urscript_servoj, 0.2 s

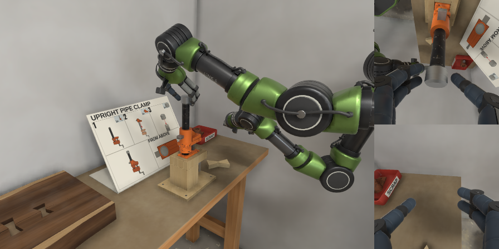R joints 6 9 120 -52 -83 154, 473 -463 160, -27 -80 -53, -95 32 -1, 66, tips 0 -42 146, 12 41 147, -12 41 147. L joints -26 75 41 33 -75 -167, 695 -239 339, -33 -52 -79, 86 -51 -2, 45, tips 0 31 145, 12 -30 147, -12 -31 147. Torso joints 495. Base. Camera 611 558 528, 9 -94 -33, -100 -10 1
servoj([0.1008, 0.1545, 2.1019, -0.9006, -1.4461, 2.6890]) # right
rq_move(122) # right
set_thumb([0.000, -0.042, 0.146]) # right
set_index([0.012, 0.041, 0.147]) # right
set_middle([-0.012, 0.041, 0.147]) # right
servoj([-0.4569, 1.3138, 0.7238, 0.5686, -1.3162, -2.9070]) # left
rq_move(165) # left
set_thumb([0.000, 0.031, 0.145]) # left
set_index([0.012, -0.030, 0.147]) # left
set_middle([-0.012, -0.031, 0.147]) # left
set_torso([0.495])
set_base([0.000, 0.000, 0.0000])

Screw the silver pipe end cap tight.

rq_move(121) # right
set_index([0.012, 0.042, 0.147]) # right
set_middle([-0.012, 0.042, 0.147]) # right
servoj([-0.4565, 1.3140, 0.7227, 0.5693, -1.3160, -2.9082]) # left
rq_move(157) # left
set_thumb([0.000, 0.033, 0.146]) # left
set_index([0.012, -0.033, 0.147]) # left
set_middle([-0.012, -0.033, 0.146]) # left
set_base([0.000, 0.000, 0.0004])
